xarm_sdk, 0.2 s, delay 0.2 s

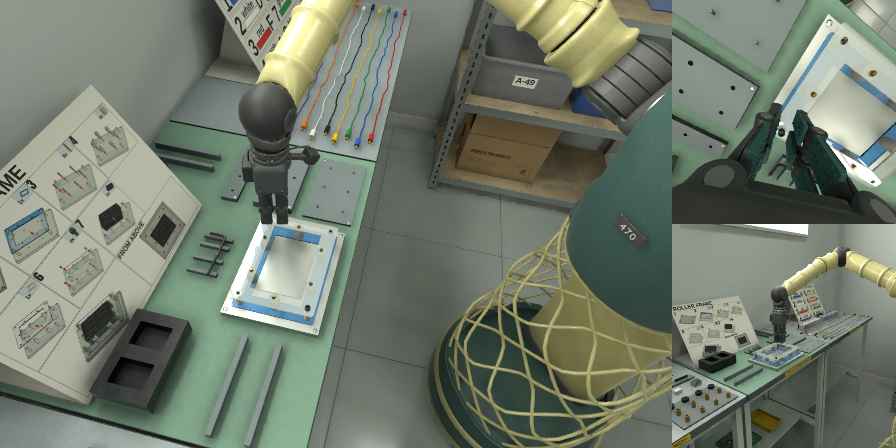R 728 -306 928, 0 0 -100, 30 96 0, 18. Base. Camera 843 234 1568, -26 -57 -77, -94 34 6
arm.set_servo_cartesian([727.7, -305.7, 928.1, 179.9, -0.1, 162.8])
arm.set_gripper_position(137)
base.move(0.0, 0.0, 0.0)

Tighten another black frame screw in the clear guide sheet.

arm.set_servo_cartesian([728.6, -315.0, 927.6, 179.9, -0.2, 209.3])
base.move(0.3, 0.1, 0.0)
